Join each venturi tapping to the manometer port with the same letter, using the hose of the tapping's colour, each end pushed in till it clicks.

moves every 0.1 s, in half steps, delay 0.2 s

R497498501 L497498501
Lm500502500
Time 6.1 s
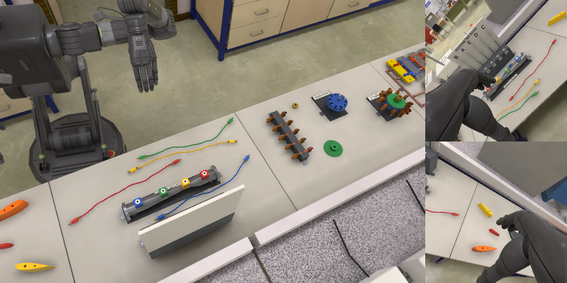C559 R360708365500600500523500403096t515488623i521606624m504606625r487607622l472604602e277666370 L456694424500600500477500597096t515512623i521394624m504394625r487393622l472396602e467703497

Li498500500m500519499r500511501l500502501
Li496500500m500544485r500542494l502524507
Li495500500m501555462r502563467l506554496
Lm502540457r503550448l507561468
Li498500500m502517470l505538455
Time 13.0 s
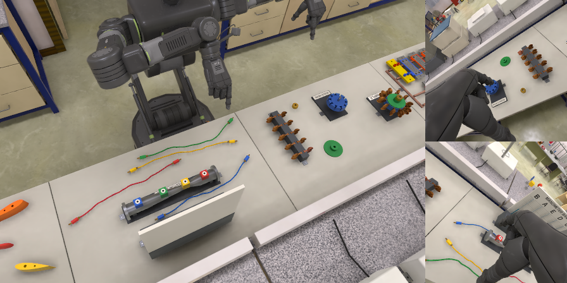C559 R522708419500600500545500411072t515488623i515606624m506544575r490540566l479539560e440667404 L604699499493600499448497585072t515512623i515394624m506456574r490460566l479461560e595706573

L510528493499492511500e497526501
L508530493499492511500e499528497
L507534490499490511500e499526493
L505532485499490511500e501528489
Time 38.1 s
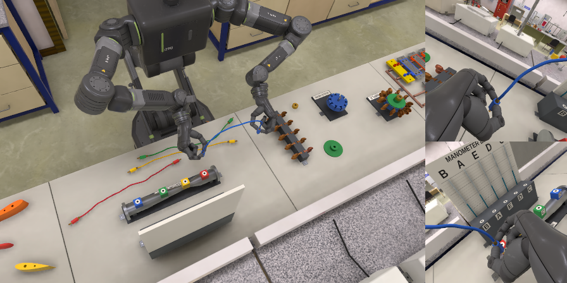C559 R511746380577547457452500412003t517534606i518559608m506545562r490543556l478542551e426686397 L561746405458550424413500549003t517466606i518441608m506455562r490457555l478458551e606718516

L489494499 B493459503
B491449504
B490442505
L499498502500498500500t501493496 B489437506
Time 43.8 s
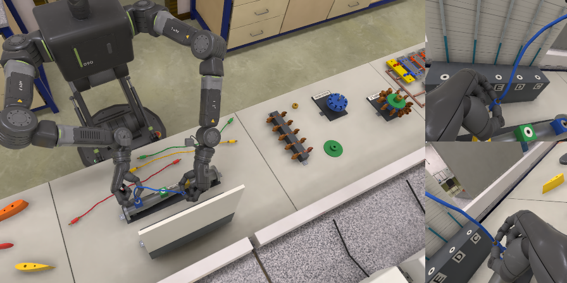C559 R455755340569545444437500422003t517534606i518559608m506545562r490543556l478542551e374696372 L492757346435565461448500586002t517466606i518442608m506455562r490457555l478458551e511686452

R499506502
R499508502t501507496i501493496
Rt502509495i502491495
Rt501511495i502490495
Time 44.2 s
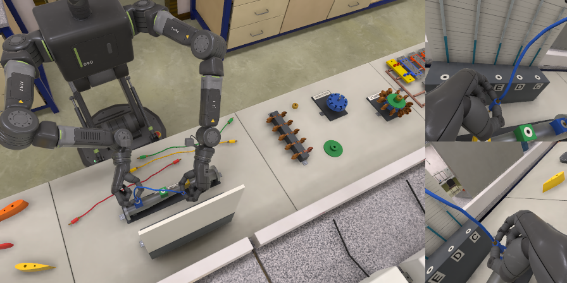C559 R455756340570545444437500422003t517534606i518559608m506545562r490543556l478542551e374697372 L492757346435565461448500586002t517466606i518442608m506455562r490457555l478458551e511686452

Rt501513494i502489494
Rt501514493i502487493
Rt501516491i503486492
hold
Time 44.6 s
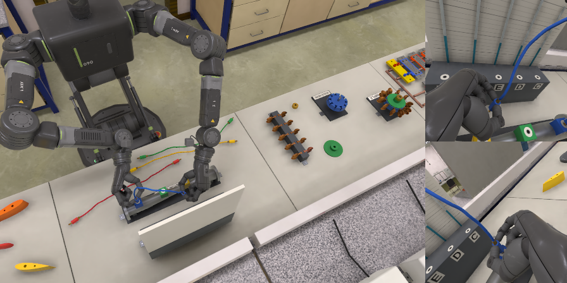C559 R455757340570545444437500422002t518535606i518558607m506545562r490543556l478542551e375697372 L492757346435565461448500586002t517466606i518442608m506455562r490457555l478458551e511686452

hold
hold
R497502501
R497506501
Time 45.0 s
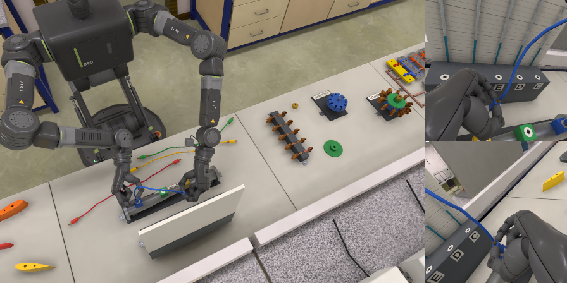C559 R455757340570545444437500422002t518535606i518558607m506545562r490543556l478542551e375698372 L492757346435565461448500586002t517466606i518442608m506455562r490457555l478458551e511686452

R497512501
R497516501
R496520503
R498524504
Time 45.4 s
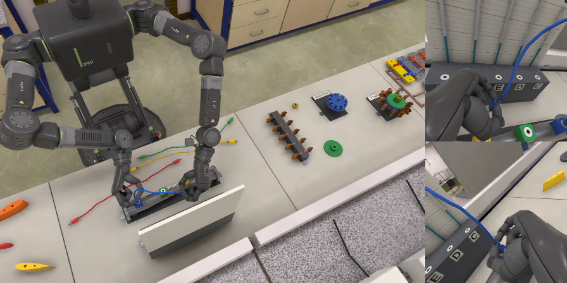C559 R455758339570544444437500422002t519535606i518558607m506545562r490543556l478542551e375698372 L492757346435565461448500586002t517466606i518442608m506455562r490457555l478458551e511686452

R498526504
R498528504502500501500
R498526504
Rt499514493i503486492
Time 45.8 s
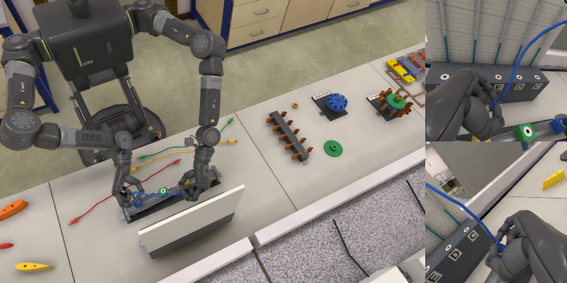C559 R455759339570544443437500422001t521535605i519558607m506545562r490543556l478542551e375699372 L492757346435565461448500586002t517466606i518442608m506455562r490457555l478458551e510686452

R496510503
R496504503e502494501
R496500503
R496498503
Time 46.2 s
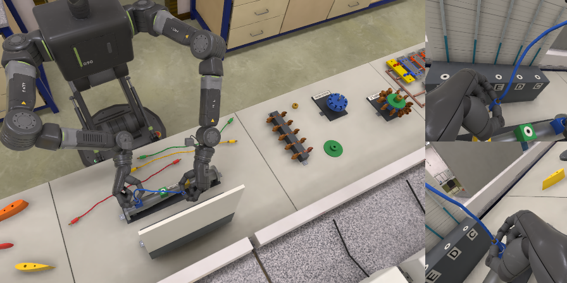C559 R455760339569544443437500422001t521535605i518558607m506545562r490543556l478542551e375699372 L492757346435565461448500586002t517466606i518442608m506455562r490457555l478458551e510686452

R496498503
hold
hold
hold
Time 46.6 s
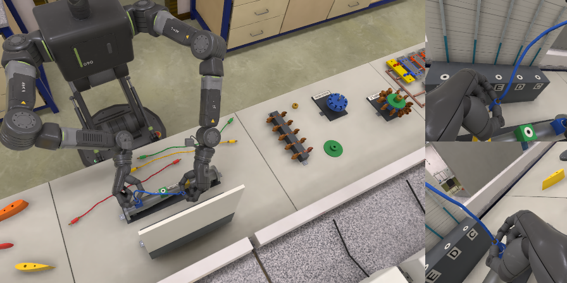C559 R455759340569545444437500422001t520535605i518558607m506545562r490543556l478542551e376699372 L492757346435565461448500586002t517466606i518442608m506455562r490457555l478458551e511686452

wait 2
R497500501t500507497i502493496
Rt500499500i500499500
R500500500i500501500
R500498500t500498500i499502500
Rt500498501i500502500
Rt500497500i500503500
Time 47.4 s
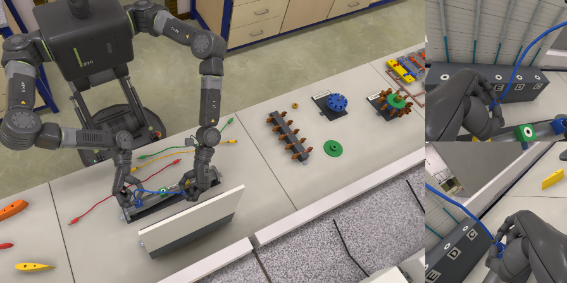C559 R455759340569545444437500422003t521534606i518559608m506545562r490543556l478542551e375699372 L492757346435565461448500586002t517466606i518442608m506455562r490457555l478458551e511686452

R497494501t498494500i499507500m500499505r500499502l500499501
R494492504t497494501i499506500m500499506r500498506l501498506
R489488510t497497501m500500506r500498504l500499504
R482488514m500500506r500497504l500499503
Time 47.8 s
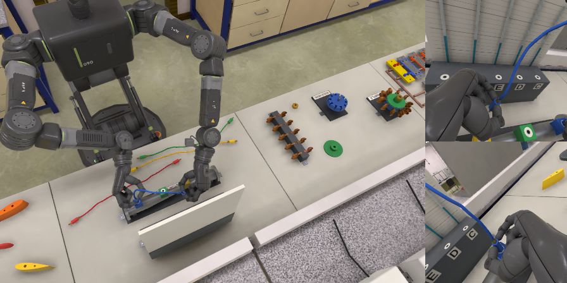C559 R455759340569545444437500422009t520530606i518563608m506545563r490543556l478541551e375698372 L492757346435565461448500586002t517466606i518442608m506455562r490457555l478458551e511686452

R478484519m500500505r500498504l501498503
R475482519m500499504l501499503 L499494502
R473476520500502500500l501499502 L496480498499496502500
R472474518r500500502l500500501 L492466494497488501500
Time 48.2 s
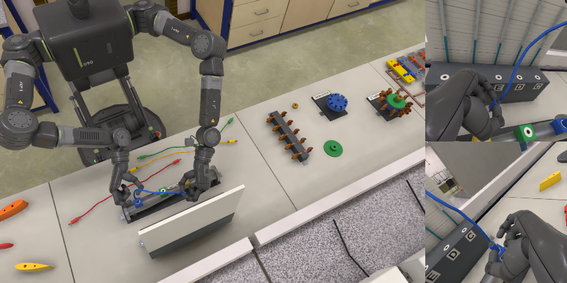C559 R453757342570545444437500422014t517527607i517567608m506544572r490539562l478539556e373697371 L492757346435565461448500586002t517466606i518442608m506455562r490457555l478458551e511686452

R473476516500506500500m500500501r500501502l500500501 L486462487497478501500
R474480512500508500500 L484464482496470503500e538564531
R478486510500510500500l500501501 L483466475496464503500
R478490505500512500500 L485466466495460502500
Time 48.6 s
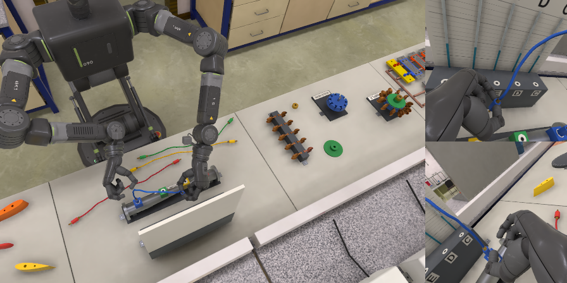C559 R447753345569545443436500423013t517527607i517567608m506543574r490539565l479538558e369694371 L491752344437564455442501582002t517466606i518442608m506455562r490457555l478458551e513686455

R479492501500512500500 L483466461495458502500t501491495i502508495m500500501
R478496499502512501500 L478472457494458504500
R480500495502510501500 L475480455494458504500t501489494i502510494
R483502494499510502500 L475488455494460504500t501490495i501509495
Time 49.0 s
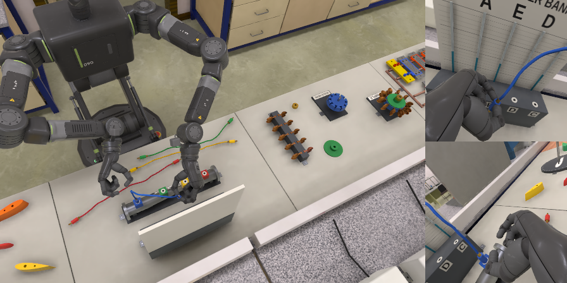C559 R443751346563545437429500429013t517527607i517567608m506543574r490540566l478539559e368694371 L489745336452561437421501562002t517466606i519442608m506455563r490457555l478458551e515702454

R485504495499510502500 L476494456495460502500i502510495
R486506496500510500500 L477500459495460502500i502509495m500500499
R489508495500512500500 L477506463495460502500t501492496i501507496e426518441
R491508496500512500500 L479514470495460502500t502491496i501508496e423518447
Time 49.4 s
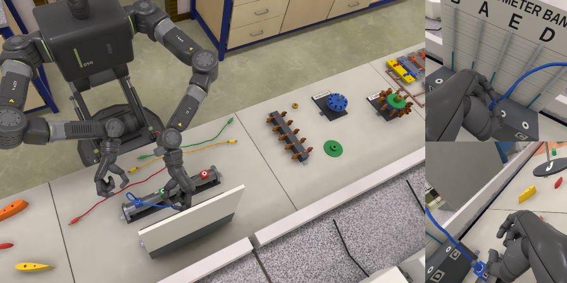C559 R439752345559546434425500433013t517527607i517567608m506543574r490540566l478539559e368694370 L485744328467558426409501541002t517466606i518442608m506455563r490457555l478458551e507706446

R495506497502510501500 L484516477495470502500t502492496i501508496e435522459
R496506498502508501500 L491522487497482501500e455528474
R500504500 L497522492i501507496
R501504503 L499516497
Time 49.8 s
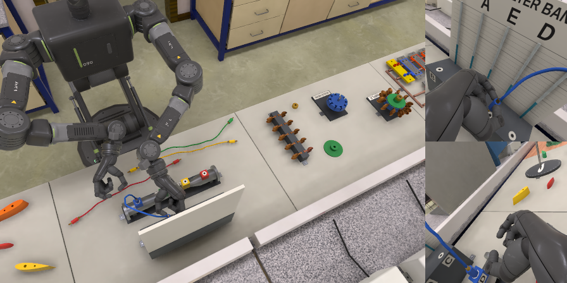C559 R437754343554547430421500439013t517527607i517567608m506543574r490540566l478539559e370696371 L482746321486555418402500518002t517465606i519442608m506455562r490457555l478458551e494710437

L499508502500500500500
hold
L499498502
hold
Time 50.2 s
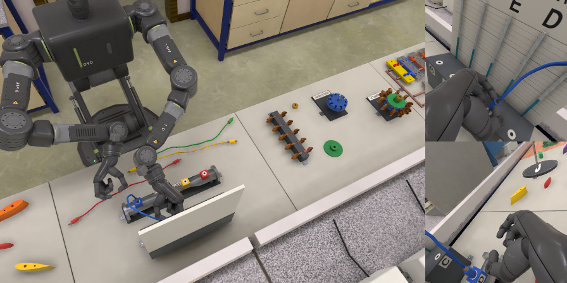C559 R437755343552547429419500441013t517527607i517567608m506543574r490540566l478539559e371697371 L482750319488555417401500514002t517466606i519442608m506455562r490457555l478458551e490713435

R500498500
L501498503496498503500
L503500504490498507500e502526505
L503502504488496508500
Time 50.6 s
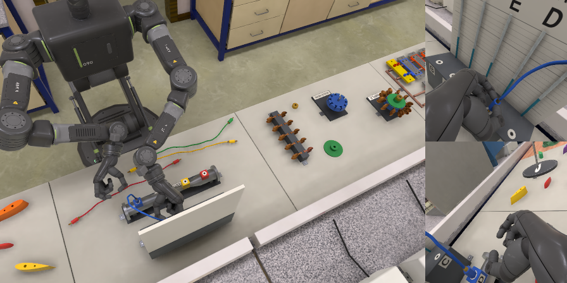C559 R437755343552547429419500441013t517527607i517567608m506543574r490540566l478539559e371697371 L482750319488555417401500514002t517466606i519442608m506455562r490457555l478458551e490713435

L503504504491498505500e501534507
L501502503
L501506503e496524503
L499506502e493518501
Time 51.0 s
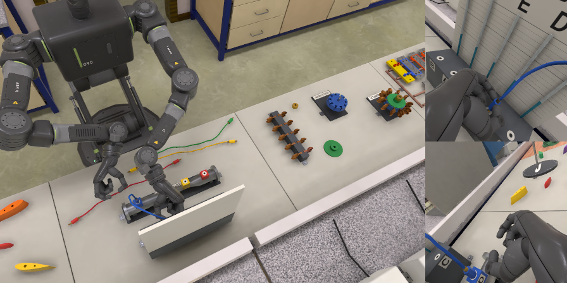C559 R437755343552547429419500441013t517527607i517567608m506543574r490540566l478539559e370697371 L482750319488549414401497512002t517466606i519442608m506455562r490457555l478458551e491719436

L498510504
L498512504t501490495i501509495m500500501
L499514502t501489494i501510494
L499514502t501487493i502512494
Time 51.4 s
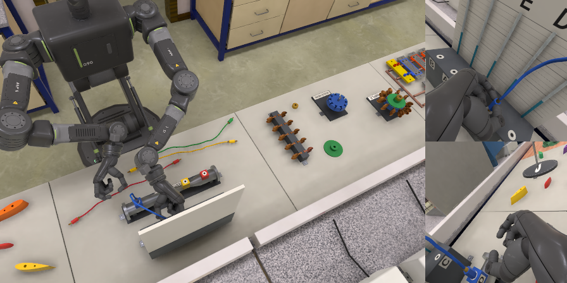C559 R437755343552547429419500441013t517527607i517567608m506543574r490540566l478539559e370697371 L482751319488549414401497512002t517466606i519442608m506455562r490457555l478458551e490721437

Lt502485492i503513493
R499498502500502500500 L496510503t502484491i503515492
Lt502483490i503515491
hold
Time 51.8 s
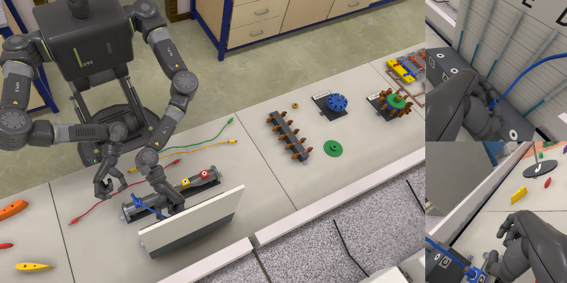C559 R437755343552547429419500441013t517527607i517567608m506543574r490540566l478539559e371697371 L482752319488549414401498512002t518465606i518442607m506455563r490457555l478458551e490722437

Lt501486492i502513493
L499506502t500495498i500505498
L499502502t500501500i499500500
L499500502t500501500i498498500
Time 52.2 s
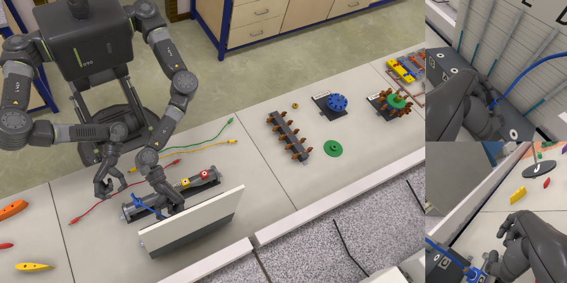C559 R437755343552547428419500442013t517527607i517567608m506543574r490540566l478539559e371698371 L482753319488549414401498513002t518465606i520442607m506455563r489457555l478458551e490722437

L497498501i499500500
Li499500500
L498496504t500503501i500497500
L498498504t500505501i500496500
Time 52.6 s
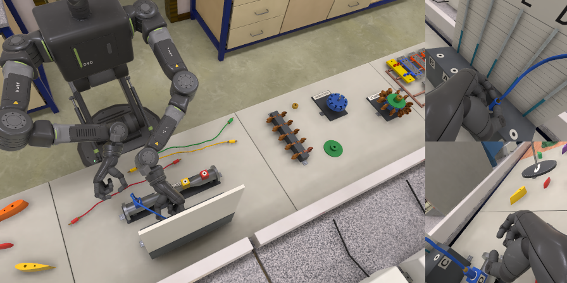C559 R437755343552547429419500441013t517527607i517567608m506543574r490540566l478539559e371698371 L482752319488550414401498513004t518467606i519441608m506455563r489457555l478458551e490722437

Lt500505501
L499498502t500501499i500499500
Lt500498499
L499494502
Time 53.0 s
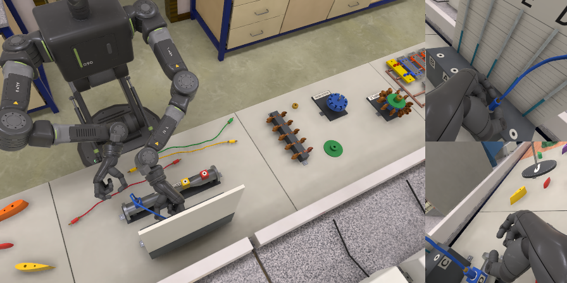C559 R437755343552547429419500441013t517527607i517567608m506543574r490540566l478539559e371697371 L482752320488549414401497513010t518471607i518437608m506455563r489457555l478458551e490722437

L499490502
L497484501
L500482500t499498500i500502500m500502511r501503511l501503509
L499484502t499496500i500505500
L499488502
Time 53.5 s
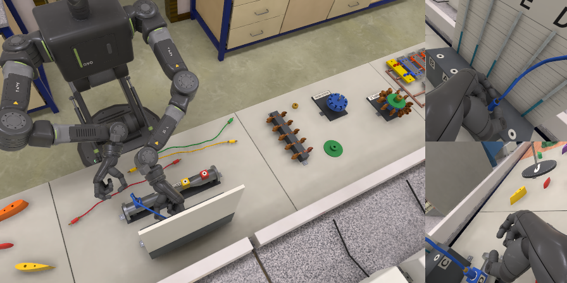C559 R437755343552547429419500441013t517527607i517567608m506543574r490540566l478539559e371697371 L482751319488549414401497512009t518469606i518437608m506455563r489457555l478458551e490721437

L499492502t500497500
Lt500498500
Lt500502500i500501500
Lt501499498i501504498m500500499r500500498l500499499
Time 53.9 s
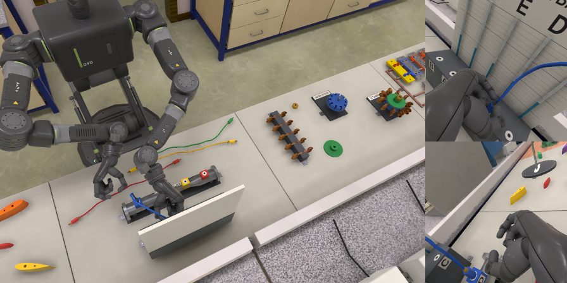C559 R437755343552547429419500441013t517527607i517567608m506543574r490540566l478539559e371697371 L482749319488549414401497512001t517466606i518442608m506457574r490460566l479461559e491720437

Lt500498500i500501500m500500501r499500500l500499500
Lt500497499i500503499m500499500r500500499
Lt500495498i501505498m500500497r500500497l500500498
Lt500495497i501506497l501500497
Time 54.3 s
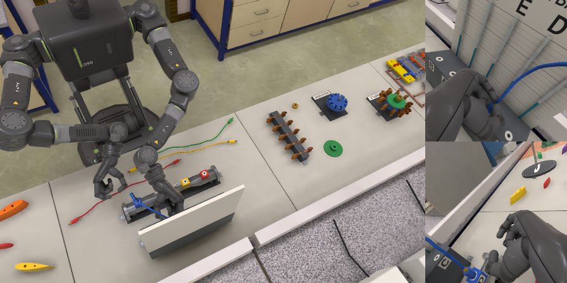C559 R437755343552547429419500441013t517527607i517567608m506543574r490540566l478539559e371697371 L482749319488549414401497512000t518464606i519444607m507457574r490460565l479461559e491720437

Lt500498499i500502499m500500497r500500497
Lt500499500m500500497r500500497l501499498
Li500501500m500500497l500500498
Lr500499498l500499498
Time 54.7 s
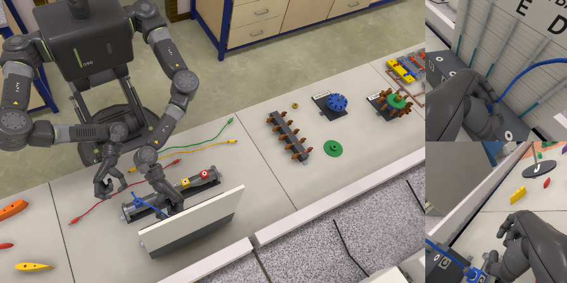C559 R437755343552547429419500441013t517527607i517567608m506543574r490540566l478539559e371697371 L482749319488549414401497512000t518463605i519445607m507456570r490460562l479460556e490720437

Lt500499500r500499500
Lt500500501i500501500m500500501l500500501
L501498503m500500502r500500502l500501502
Lm500500503r500500502l500501502
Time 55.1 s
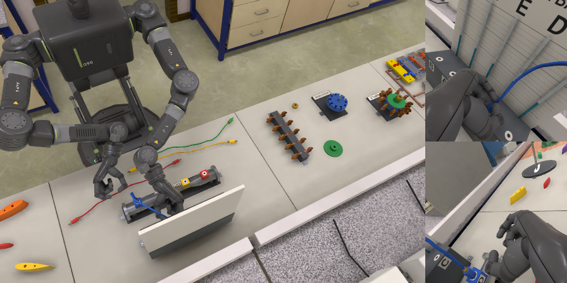C559 R437755343552547429419500441013t517527607i517567608m506543574r490540566l478539559e371697371 L482749319488549414401497513000t518463606i519445607m507457568r490459560l479459554e490720437

Lr500500502l500501502
L501498503m500500502r499500502
Lm500500502
Lr500500502l501500501
hold
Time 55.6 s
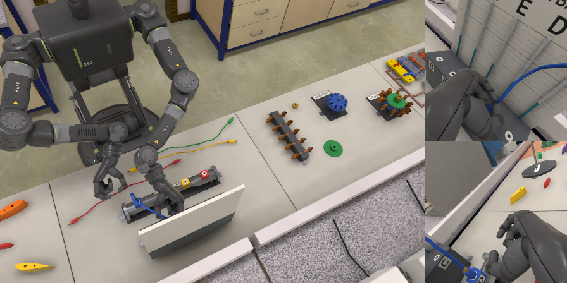C559 R437755343552547429419500441013t517527607i517567608m506543574r490540566l478539559e371697371 L482749319488549414401497513000t518464607i519445608m507457571r490459563l478461557e491720437

hold
L501496503m499500501
L502496505
L502504505
L502512505
L501518503l500500501
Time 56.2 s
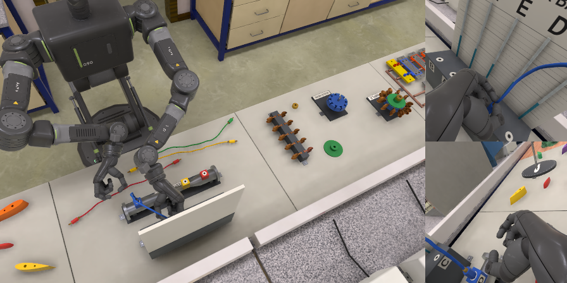C559 R437755343552547429419500441013t517527607i517567608m506543574r490540566l478539559e371697371 L482749319488549414401497512000t518464607i519445608m506457573r490459565l479461558e491720437

L501522503
L499528502
L498530504t499500500e494508499
hold
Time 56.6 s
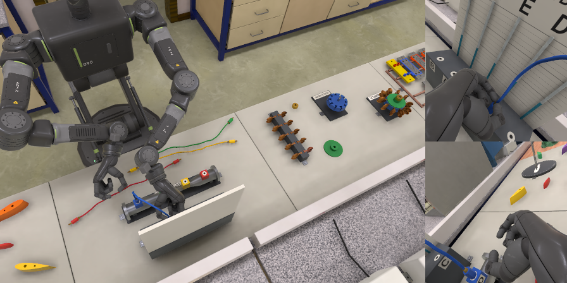C559 R437755343552547428419500441013t517527607i517567608m506543574r490540566l478539559e371697371 L483750320488549413401498513000t519464607i519445607m506457573r490459565l479461559e491721437

L499518502
L499510502t499498500i500501501m500500499r500500499l500500499
L499500502r500500498l500500498
L499492502m500499498
